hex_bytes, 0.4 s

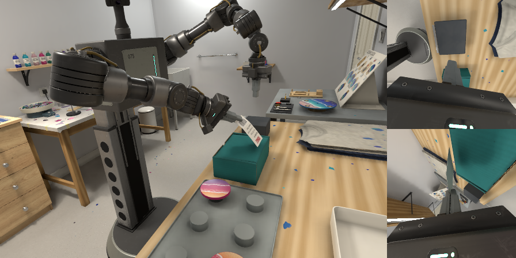R 132 269 733, 83 47 30, -55 79 29, 0. L 250 240 954, -2 100 1, 73 2 -68, 0. Base. Camera 449, -3 37 93, 100 8 0

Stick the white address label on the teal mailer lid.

81E7FE7F4800800800FC9800800800800800800F9A800800800
